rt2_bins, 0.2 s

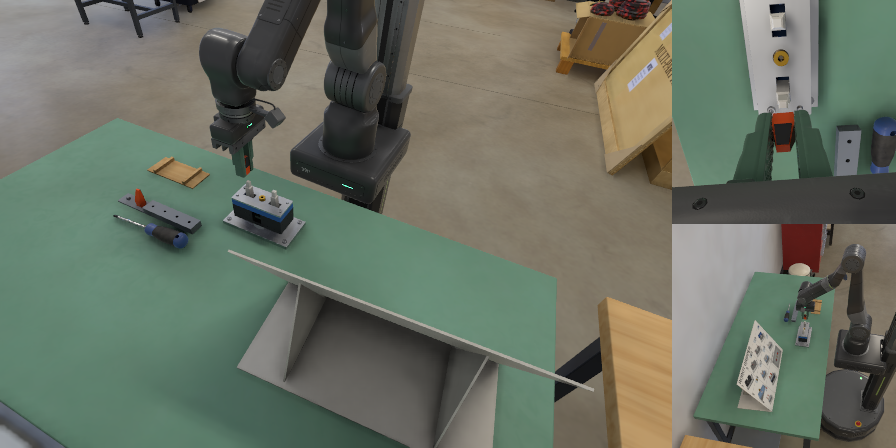R 391 -89 150, 0 -1 -100, 100 7 0, 15. Base. Camera 852 330 612, -64 -28 -71, -46 88 7

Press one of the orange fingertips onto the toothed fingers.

0 127 131 122 127 127 125 254 128 128 128
